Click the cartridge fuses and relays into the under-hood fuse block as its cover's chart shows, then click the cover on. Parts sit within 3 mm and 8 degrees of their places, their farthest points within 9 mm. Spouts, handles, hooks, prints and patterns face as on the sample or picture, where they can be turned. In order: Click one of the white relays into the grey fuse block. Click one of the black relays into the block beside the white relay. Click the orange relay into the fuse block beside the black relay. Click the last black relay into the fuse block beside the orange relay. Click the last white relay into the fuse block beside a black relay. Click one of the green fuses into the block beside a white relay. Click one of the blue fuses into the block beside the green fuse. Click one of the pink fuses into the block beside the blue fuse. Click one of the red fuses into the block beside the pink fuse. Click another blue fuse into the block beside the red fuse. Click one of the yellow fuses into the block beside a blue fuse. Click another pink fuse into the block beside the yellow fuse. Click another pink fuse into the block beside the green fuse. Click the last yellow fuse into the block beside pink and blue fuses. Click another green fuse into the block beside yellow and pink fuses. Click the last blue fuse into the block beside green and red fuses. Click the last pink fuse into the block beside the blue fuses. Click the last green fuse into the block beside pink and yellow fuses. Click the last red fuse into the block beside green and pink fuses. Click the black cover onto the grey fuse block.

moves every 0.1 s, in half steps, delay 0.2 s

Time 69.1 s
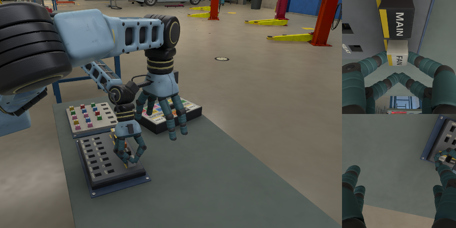C527 R495582396500600500432500573112t519434631i519566631m481566631r481434631e455522331 L471638432517590461591501542020t518516629i519480630m481495626r481504626e403557492

L498496501
hold
hold
hold
hold
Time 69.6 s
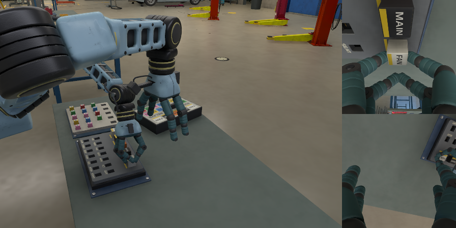C527 R496582396500600500432500573112t519434631i519566631m481566631r481434631e455523331 L471638432517590461591502542020t519516629i519480630m481495626r481504626e403557493

hold
Lt500483493i500528487m500518489r500481488
Lt499500500i500501500m500501500r500501500
Lt500502500i500498500m500498500r500502500
L497500500t500504500i500496500m500496500r500504500
Lt500504500i500497500m500496500r500503500
Lt500503500
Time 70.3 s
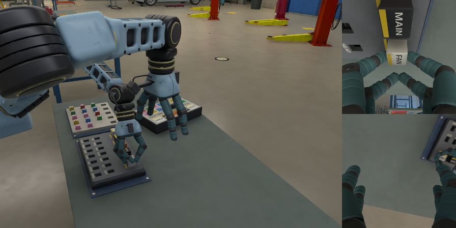C527 R495582396500600500432500573112t519434631i519566631m481566631r481434631e455523331 L471638433517590460591501542026t519518630i519477631m481493627r481507627e403557494

Lt500501500m500493501r500507501
Lt500501501i500502500m500490503r500511503
L496498501t500502501i500501500m500489503r500512503
Lm500491503r500510503
L494498499t500502501m500493502
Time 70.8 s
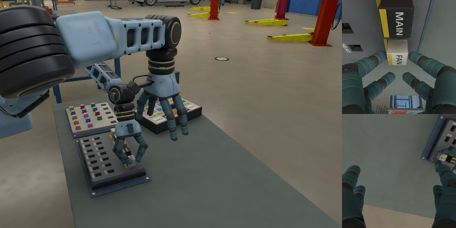C527 R495582396500600500432500573112t519434631i519566631m481566631r481434631e455523331 L471638432517590461591501542031t519522630i519475631m481484628r481516629e403557494

Lr500504501
L494488499
L494468502
L485454520
L470454549
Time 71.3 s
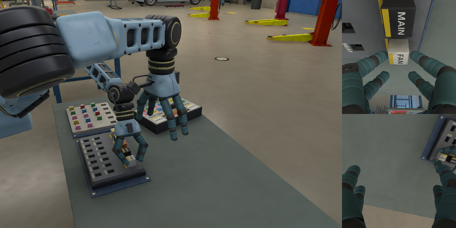C527 R496582396500600500432500573112t519434631i519566631m481566631r481434631e455523331 L470637432517590461591501542033t519524631i519476631m481476631r481524631e403556494

L453464582499500498500
L440480607
L433494621
L429502626
L428504627
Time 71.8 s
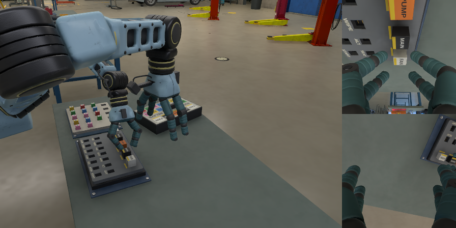C527 R495582396500600500432500573112t519434631i519566631m481566631r481434631e455523331 L463630446518590460590500543033t519524631i519476631m481476631r481524631e396549505

L428506627
L428508627
L426508628500500500500
L426508628
L426508628
